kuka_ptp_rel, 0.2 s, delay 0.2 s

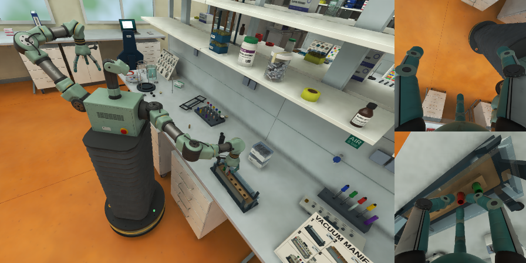R joints 94 139 -99 82 -123 99 122, -96 -731 979, -1 -2 -100, 87 -49 0, 26, tips 0 -21 146, 18 11 146, -18 10 147. L joints 0 140 26 105 -73 115 -99, 319 319 1366, 0 0 -100, 0 -100 0, 142, tips 0 82 147, 71 -41 147, -71 -41 147. Torso joints 447. Base. Camera -842 -487 1903, 77 0 -64, 9 -99 11

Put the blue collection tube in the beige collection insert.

R: PTP_REL {A1 -1.01, A2 -0.04, A3 2.92, A4 1.94, A5 -1.19, A6 3.27, A7 0.32}
R: GRIP(26.5)
L: PTP_REL {A1 -0.13, A2 -0.43, A3 0.03, A4 0.80, A5 0.02, A6 -0.78, A7 0.87}
SET_torso({t1 4.4})
